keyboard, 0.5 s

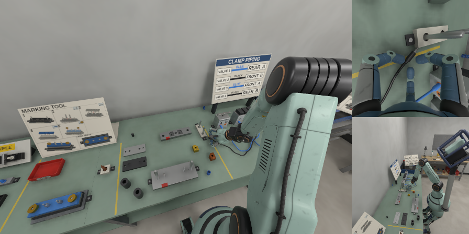R 241 655 454, -34 83 45, 41 -30 86, 25, tips 0 -21 132, 18 10 132, -18 10 132. Base. Head -15 45. Camera 673, 0 71 71, 100 0 0

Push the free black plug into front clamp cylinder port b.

> a1 f10 x1 index 0 1 -1 middle 0 0 -1
